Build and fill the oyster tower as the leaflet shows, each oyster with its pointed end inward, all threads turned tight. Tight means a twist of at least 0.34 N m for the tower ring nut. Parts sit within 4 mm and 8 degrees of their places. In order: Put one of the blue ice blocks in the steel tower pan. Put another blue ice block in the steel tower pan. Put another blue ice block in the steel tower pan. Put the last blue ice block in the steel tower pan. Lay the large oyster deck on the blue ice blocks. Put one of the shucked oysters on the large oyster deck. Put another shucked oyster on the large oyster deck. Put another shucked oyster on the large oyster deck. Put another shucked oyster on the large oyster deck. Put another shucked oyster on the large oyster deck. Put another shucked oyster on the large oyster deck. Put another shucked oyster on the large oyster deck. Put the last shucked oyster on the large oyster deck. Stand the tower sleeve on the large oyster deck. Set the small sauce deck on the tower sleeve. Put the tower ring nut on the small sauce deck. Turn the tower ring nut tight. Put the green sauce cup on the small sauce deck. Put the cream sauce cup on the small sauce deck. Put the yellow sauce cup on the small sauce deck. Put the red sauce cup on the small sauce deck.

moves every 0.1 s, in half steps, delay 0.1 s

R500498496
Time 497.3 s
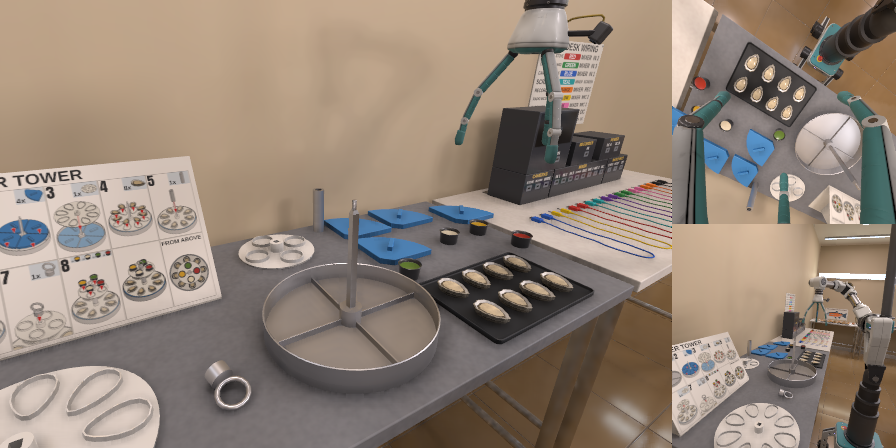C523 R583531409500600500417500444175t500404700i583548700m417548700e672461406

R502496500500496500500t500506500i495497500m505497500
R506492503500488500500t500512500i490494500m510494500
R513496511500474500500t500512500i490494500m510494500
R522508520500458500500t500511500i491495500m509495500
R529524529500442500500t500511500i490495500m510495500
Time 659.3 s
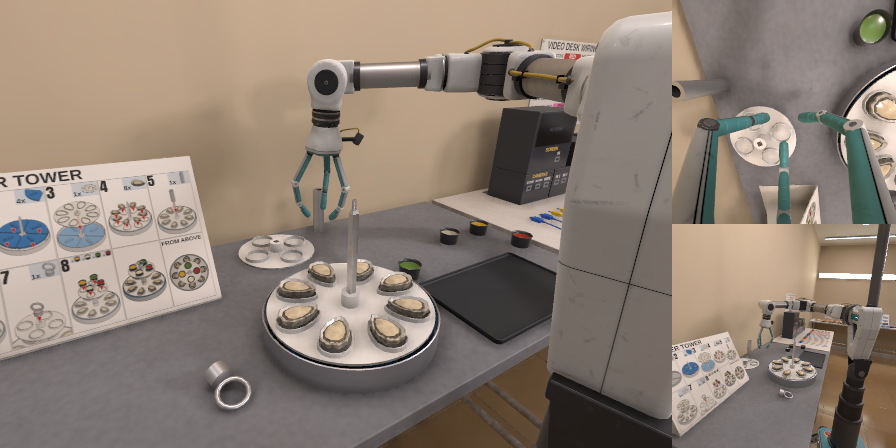C523 R496579456494600508484507402050t500469699i527516700m473515700e589501448

R492470621505528506500
R491474636505532508500
R492478640507534507500
R491482634507532507500
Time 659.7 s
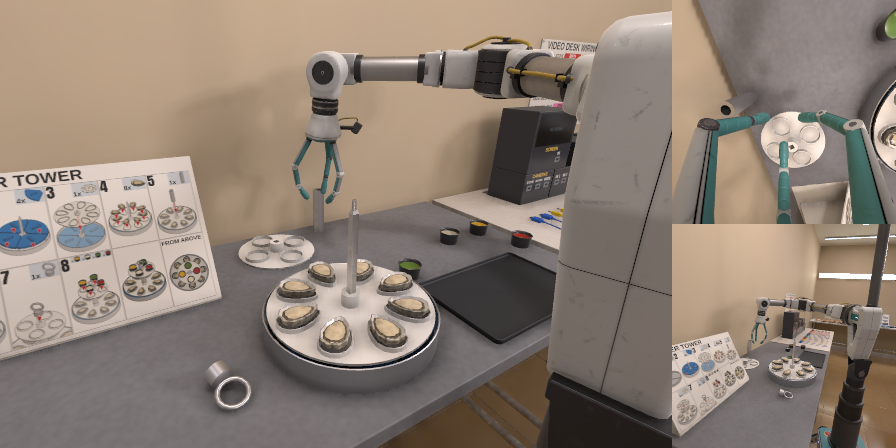C523 R495575476493599511469508405050t500469699i527516700m473515700e587501448

R492484621507528507500
R494488597505520506500
R495490569504514504500
R498492542
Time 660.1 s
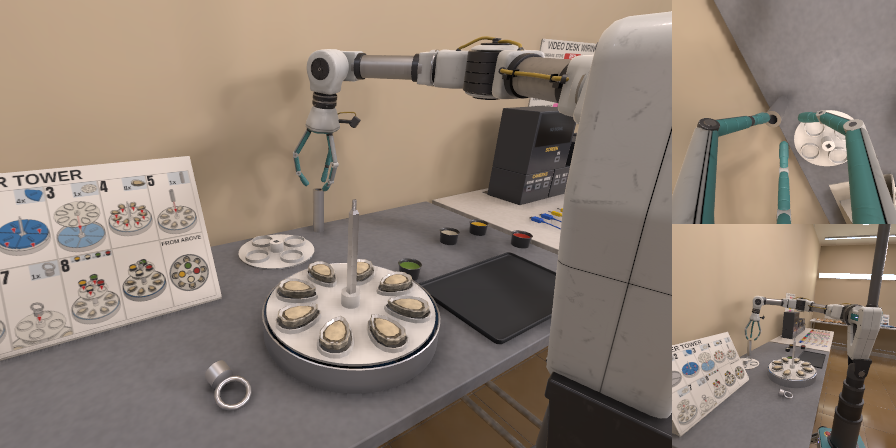C523 R493573493492599513457509410050t500469699i527516700m473515700e582501447

R498494520502504502500
hold
hold
hold
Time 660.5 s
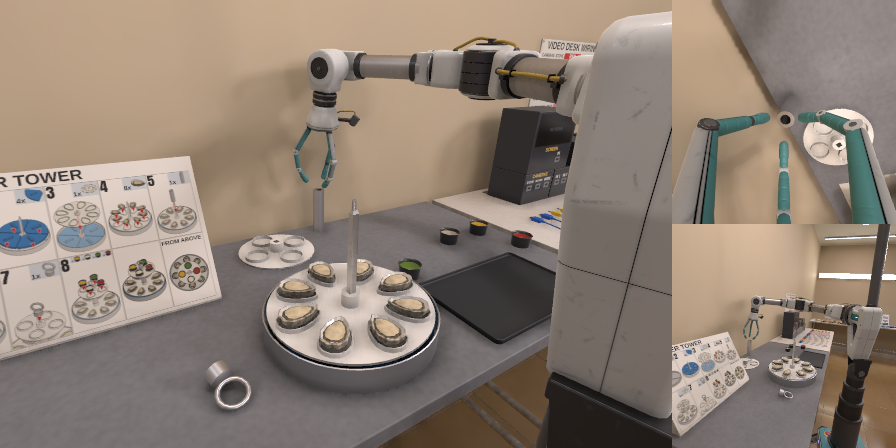C523 R493573496491599514456509411050t500469699i527516700m473515700e580501447

hold
R500510498
R500522500
R500538500
R500546500502500500500
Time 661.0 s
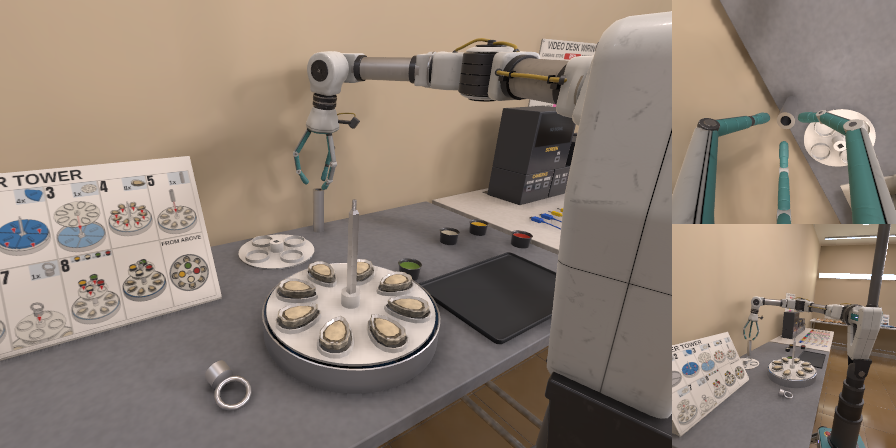C523 R493576497491599514456509411050t500469699i527516700m473515700e580503447

R500544498
R502536498
R502522498
hold
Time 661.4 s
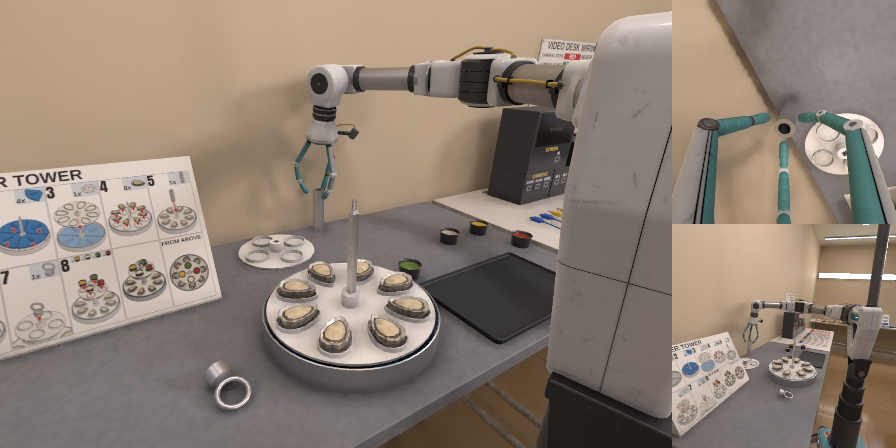C523 R493582497491598515456510411050t500469699i527516700m473515700e580506447

hold
Rt500502500i497498500m503499500
Rt500505500i495497500m505498500
hold
